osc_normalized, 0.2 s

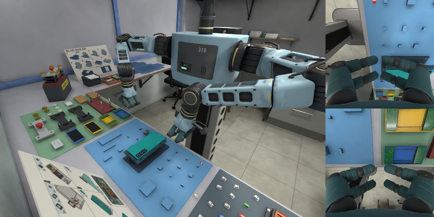R 310 -271 71, 0 1 -100, 0 -100 -1, 15, tips 19 -16 109, 19 16 109, -19 16 109, -19 -15 109. L 329 91 81, 0 -21 -98, 100 0 0, 6, tips 19 11 109, 19 -11 109, -19 -10 109, -19 10 109. Base. Camera 725 354 506, -64 -57 -52, -67 74 0

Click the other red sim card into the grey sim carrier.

[-0.001, 0.003, 0.001, 0.000, 0.000, 0.000, 0.73, 0.000, 0.000, 0.000, 0.000, 0.000, 0.000, 0.000, 0.000, 0.000, 0.000, 0.000, 0.000, -0.028, 0.253, -0.144, -0.059, 0.005, 0.000, 0.90, 0.000, 0.000, 0.000, 0.000, 0.000, 0.000, 0.000, 0.000, 0.000, 0.000, 0.000, 0.000, 0.000, 0.000, 0.000]
